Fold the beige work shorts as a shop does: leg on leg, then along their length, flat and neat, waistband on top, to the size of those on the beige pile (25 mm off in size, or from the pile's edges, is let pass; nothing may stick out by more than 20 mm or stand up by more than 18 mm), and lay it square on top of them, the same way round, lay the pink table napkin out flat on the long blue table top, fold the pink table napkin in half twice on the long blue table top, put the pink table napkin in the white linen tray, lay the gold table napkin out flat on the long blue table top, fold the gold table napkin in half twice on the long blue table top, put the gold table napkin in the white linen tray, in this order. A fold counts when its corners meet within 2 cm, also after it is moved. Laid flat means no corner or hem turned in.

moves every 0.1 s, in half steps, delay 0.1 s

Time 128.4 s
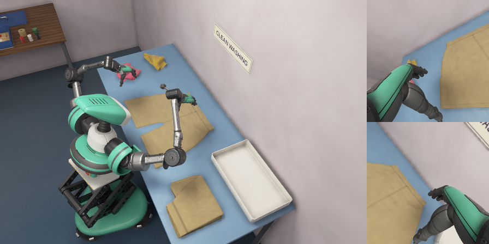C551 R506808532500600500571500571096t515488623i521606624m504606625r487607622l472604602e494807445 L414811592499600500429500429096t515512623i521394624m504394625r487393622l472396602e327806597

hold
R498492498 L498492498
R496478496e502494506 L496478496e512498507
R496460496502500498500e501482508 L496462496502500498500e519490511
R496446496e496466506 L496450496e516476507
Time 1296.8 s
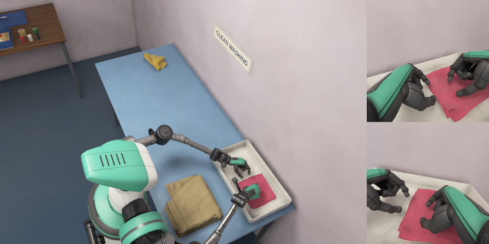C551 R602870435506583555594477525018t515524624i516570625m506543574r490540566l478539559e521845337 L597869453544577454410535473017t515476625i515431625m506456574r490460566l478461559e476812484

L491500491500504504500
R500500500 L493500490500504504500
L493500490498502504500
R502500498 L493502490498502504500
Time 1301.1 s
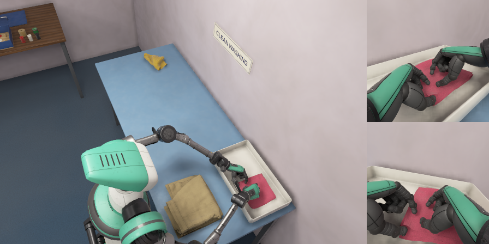C551 R602873435506583555594477525018t515524624i516570625m506543574r490540566l478539559e521845338 L591873442530580449405524481017t515476625i515431625m506456574r490460566l478461559e481802478

L498506498t500500499
hold
hold
Lt498502500
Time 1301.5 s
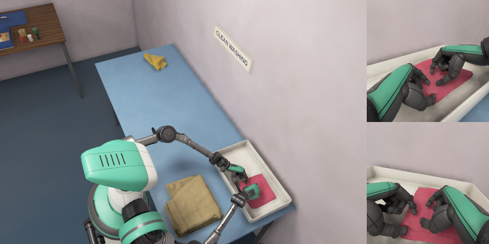C551 R602873435506583555594477525018t515524624i516570625m506543574r490540566l478539559e521845338 L591874442530580449405524481016t516474624i515431625m506456574r490460566l478461559e481803478

hold
Lt498502501
hold
Lt498502501
Lt497503501
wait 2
R502502500
Lt497504500
L500504500500502500500
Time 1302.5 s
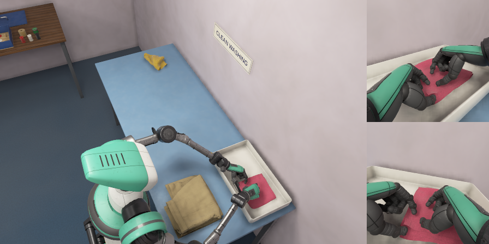C551 R602873435506583555594477525018t515524624i516570625m506543574r490540566l478539559e521845338 L591874442530580449405524481016t516475625i515431625m506456574r490460566l478461559e481803478

R500500500
R500502500 Lt496504500
L500504500
hold
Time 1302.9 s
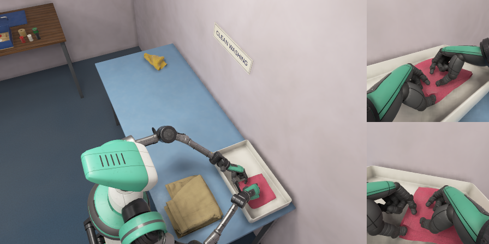C551 R602873435506583555594477525018t515524624i516570625m506543574r490540566l478539559e521845338 L591874442530580448405524482016t516475624i515431625m506456574r490460566l478461559e481802477

Lt496505500
hold
hold
Lt496505501
hold
hold
R500502500
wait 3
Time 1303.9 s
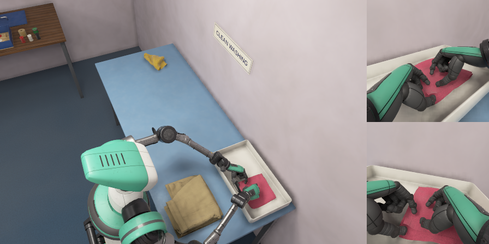C551 R602874435506583555594477525017t515524624i516570625m506543574r490540566l478539559e521845338 L591874442530580448405524482016t515475624i515431625m506456574r490460566l478461559e481802477

R500502500
hold
Lt496506501
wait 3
R500500500
R500500498
Rt500499501
R500500498
R500500498 L500504500
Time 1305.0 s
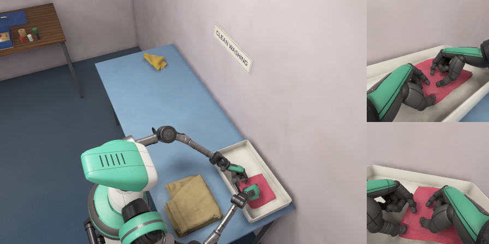C551 R602874435506583555594477525017t516525625i516570625m506543574r490540566l478539559e521845338 L591874442530580448405524482016t515475625i515431625m506456574r490460566l478461559e481802477

R500500496t499499500 Lt496506500
hold
R500500496 Lt496506500
hold
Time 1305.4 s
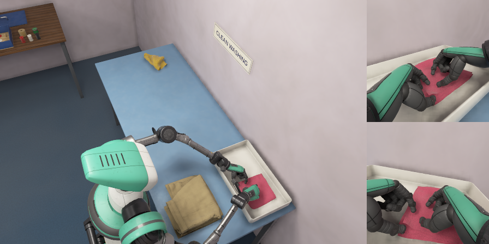C551 R602874434506583555594477525017t516525625i516570625m506543574r490540566l478539559e521846338 L591874442530580448405524482017t515476624i515431625m506456574r490460566l478461559e481802477

R500500498t498499500
R500500498
R500500496
Rt498498500
hold
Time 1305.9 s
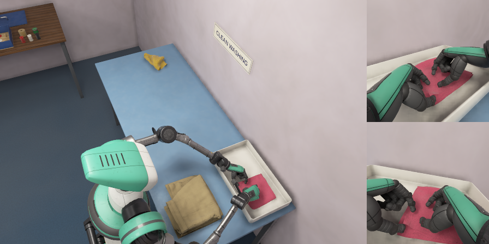C551 R602874434506583555594477525017t515525625i516570625m506543574r490540566l478539559e521846337 L591874442530580448405524482017t515476624i515431625m506456574r490460566l478461559e481802477

Lt496505500
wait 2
R502500500
R504500498
Lt497504501
R504500496
